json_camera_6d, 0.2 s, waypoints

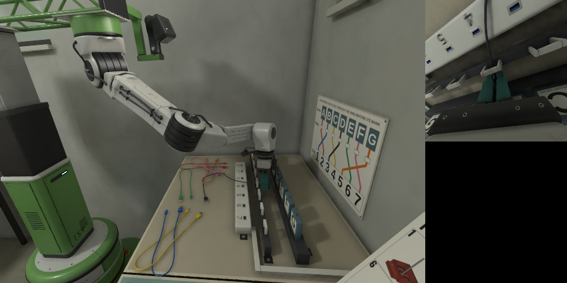R 217 183 806, 7 97 23, 38 -23 90, 10. Base. Camera 514, -6 -93 -36
{"arm": {"position": [0.217, 0.183, 0.806], "rotation": [-0.923, -0.026, 0.384, 0.379, -0.233, 0.895], "gripper": 0.010}, "base": [0.000, 0.000, 0.000]}

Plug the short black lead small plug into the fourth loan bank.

{"arm": {"position": [0.212, 0.147, 0.793], "rotation": [-0.959, 0.012, 0.284, 0.273, -0.240, 0.932], "gripper": 0.000}, "base": [0.000, 0.000, 0.000]}
